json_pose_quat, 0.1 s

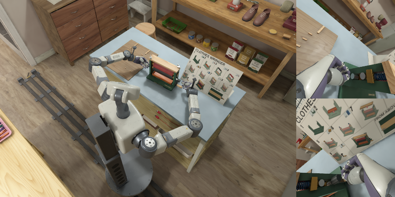R 692 160 930, -8 93 -35, 88 -10 -47, 0, tips 14 41 124, 21 51 126, 4 49 125, -13 51 121, -28 53 109. L 568 497 929, 33 -88 -34, -76 -46 46, 0, tips 15 -42 124, 21 -52 126, 4 -50 125, -13 -51 122, -28 -53 110. Base. Camera -195 -617 2293, 33 48 -81, 82 -57 0
{"right": {"position": [0.692, 0.160, 0.930], "rotation": [0.507, -0.691, -0.441, -0.264], "gripper": 0.000, "thumb": [0.014, 0.041, 0.124], "index": [0.021, 0.051, 0.126], "middle": [0.004, 0.049, 0.125], "ring": [-0.013, 0.051, 0.121], "little": [-0.028, 0.053, 0.109]}, "left": {"position": [0.568, 0.497, 0.929], "rotation": [0.437, 0.770, -0.279, 0.373], "gripper": 0.000, "thumb": [0.015, -0.042, 0.124], "index": [0.021, -0.052, 0.126], "middle": [0.004, -0.050, 0.125], "ring": [-0.013, -0.051, 0.122], "little": [-0.028, -0.053, 0.110]}, "base": [0.000, 0.000, 0.000]}

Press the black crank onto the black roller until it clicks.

{"right": {"position": [0.689, 0.169, 0.930], "thumb": [0.015, 0.044, 0.123], "index": [0.020, 0.048, 0.124], "middle": [0.004, 0.049, 0.124]}, "left": {"position": [0.570, 0.490, 0.929], "rotation": [0.437, 0.771, -0.278, 0.369], "thumb": [0.015, -0.045, 0.123], "index": [0.021, -0.049, 0.125], "middle": [0.004, -0.049, 0.125], "ring": [-0.013, -0.052, 0.122]}}
